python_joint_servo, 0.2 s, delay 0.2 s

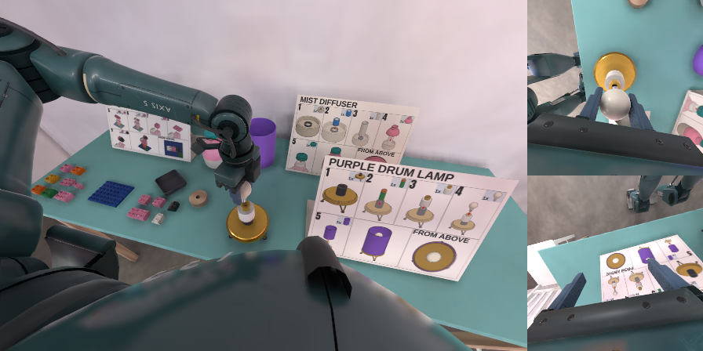R joints 44 94 -14 129 -68 111 -139, 274 -371 355, 0 0 -100, 0 100 0, 110. L joints 107 41 -112 125 -85 74 158, 354 137 201, 0 0 -100, 98 -22 -1, 43. Torso joints 428. Base. Head 14 49. Camera 105 19 573, 64 16 -75, 25 -97 0
right.servo_j([0.761, 1.643, -0.239, 2.251, -1.182, 1.935, -2.425])
right.gripper.move(0.110)
left.servo_j([1.874, 0.714, -1.958, 2.174, -1.479, 1.294, 2.753])
left.gripper.move(0.043)
torso.move(0.428)
base.move(0.000, 0.000, 0.000)
head.move(0.248, 0.849)

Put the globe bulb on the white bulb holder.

right.servo_j([0.762, 1.643, -0.239, 2.249, -1.181, 1.936, -2.426])
left.servo_j([1.871, 0.705, -1.953, 2.179, -1.484, 1.287, 2.801])
left.gripper.move(0.037)
